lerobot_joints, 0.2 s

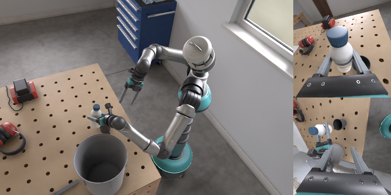R joints 99 -12 -70 82 -100 87 149, 348 248 1181, 24 38 -90, -76 -50 -41, 58. L joints 12 51 9 105 -111 60 -30, 512 329 1074, 80 -32 -51, -48 -84 -24, 54. Torso joints 304. Camera 85 963 2094, 14 -64 -75, -95 -30 8
{"right_j1.pos": 98.5, "right_j2.pos": -11.9, "right_j3.pos": -70.5, "right_j4.pos": 82.2, "right_j5.pos": -99.9, "right_j6.pos": 87.4, "right_j7.pos": 148.9, "right_grip.pos": 72, "left_j1.pos": 11.7, "left_j2.pos": 51.5, "left_j3.pos": 9.0, "left_j4.pos": 105.4, "left_j5.pos": -110.5, "left_j6.pos": 60.1, "left_j7.pos": -30.4, "left_grip.pos": 67, "t1.pos": 303.8}

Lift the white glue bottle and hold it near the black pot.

{"right_j1.pos": 98.5, "right_j2.pos": -11.8, "right_j3.pos": -70.5, "right_j4.pos": 82.3, "right_j5.pos": -99.9, "right_j6.pos": 87.4, "right_j7.pos": 148.9, "right_grip.pos": 72, "left_j1.pos": -0.8, "left_j2.pos": 52.9, "left_j3.pos": 19.4, "left_j4.pos": 114.4, "left_j5.pos": -104.0, "left_j6.pos": 61.6, "left_j7.pos": -38.1, "left_grip.pos": 56, "t1.pos": 303.0}
